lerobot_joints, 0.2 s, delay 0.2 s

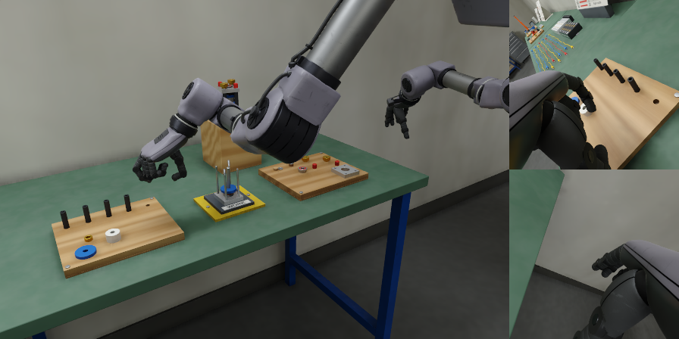R joints 20 0 75 163 55 -172, 612 -204 945, 4 -22 -98, 99 -12 7, 96, tips 15 -12 123, 26 105 124, 5 106 125, -16 106 122, -40 102 103. L joints -2 34 86 -3 -85 91, 381 602 973, 0 1 -100, 0 -100 -1, 28, tips 15 -16 110, 23 -75 110, 5 -43 74, -11 -40 67, -27 -38 59. Torso joints 644. Base. Camera -494 620 1365, 88 -25 -40, -28 -96 -3
{"right_j1.pos": 20.0, "right_j2.pos": 0.1, "right_j3.pos": 75.0, "right_j4.pos": 162.9, "right_j5.pos": 55.5, "right_j6.pos": -172.3, "right_grip.pos": 100, "right_thumb_x.pos": 15.0, "right_thumb_y.pos": -12.0, "right_thumb_z.pos": 123.1, "right_index_x.pos": 25.9, "right_index_y.pos": 105.4, "right_index_z.pos": 124.4, "right_middle_x.pos": 5.0, "right_middle_y.pos": 106.3, "right_middle_z.pos": 125.3, "right_ring_x.pos": -16.1, "right_ring_y.pos": 106.2, "right_ring_z.pos": 121.7, "right_little_x.pos": -39.7, "right_little_y.pos": 102.0, "right_little_z.pos": 103.2, "left_j1.pos": -1.9, "left_j2.pos": 34.4, "left_j3.pos": 86.1, "left_j4.pos": -3.0, "left_j5.pos": -84.7, "left_j6.pos": 91.4, "left_grip.pos": 29, "left_thumb_x.pos": 15.4, "left_thumb_y.pos": -16.0, "left_thumb_z.pos": 109.6, "left_index_x.pos": 23.5, "left_index_y.pos": -75.4, "left_index_z.pos": 110.0, "left_middle_x.pos": 5.0, "left_middle_y.pos": -43.0, "left_middle_z.pos": 73.8, "left_ring_x.pos": -11.3, "left_ring_y.pos": -39.7, "left_ring_z.pos": 66.6, "left_little_x.pos": -27.1, "left_little_y.pos": -37.8, "left_little_z.pos": 59.2, "t1.pos": 644.1, "forward.pos": 0.0, "left.pos": 0.0, "turn_left.pos": 0.0}

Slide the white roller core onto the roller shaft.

{"right_j1.pos": 19.9, "right_j2.pos": 0.0, "right_j3.pos": 75.0, "right_j4.pos": 162.8, "right_j5.pos": 55.5, "right_j6.pos": -172.3, "right_grip.pos": 100, "right_thumb_x.pos": 15.0, "right_thumb_y.pos": -12.0, "right_thumb_z.pos": 123.1, "right_index_x.pos": 25.9, "right_index_y.pos": 105.4, "right_index_z.pos": 124.4, "right_middle_x.pos": 5.0, "right_middle_y.pos": 106.3, "right_middle_z.pos": 125.3, "right_ring_x.pos": -16.1, "right_ring_y.pos": 106.2, "right_ring_z.pos": 121.8, "right_little_x.pos": -39.7, "right_little_y.pos": 102.0, "right_little_z.pos": 103.2, "left_j1.pos": -4.2, "left_j2.pos": 41.9, "left_j3.pos": 71.7, "left_j4.pos": 5.0, "left_j5.pos": -68.2, "left_j6.pos": 90.7, "left_grip.pos": 18, "left_thumb_x.pos": 16.5, "left_thumb_y.pos": -25.6, "left_thumb_z.pos": 107.5, "left_index_x.pos": 23.3, "left_index_y.pos": -68.6, "left_index_z.pos": 107.9, "left_middle_x.pos": 5.0, "left_middle_y.pos": -43.2, "left_middle_z.pos": 73.2, "left_ring_x.pos": -11.3, "left_ring_y.pos": -40.7, "left_ring_z.pos": 64.6, "left_little_x.pos": -27.3, "left_little_y.pos": -37.5, "left_little_z.pos": 58.9, "t1.pos": 644.1, "forward.pos": -0.2, "left.pos": 0.1, "turn_left.pos": 0.0}
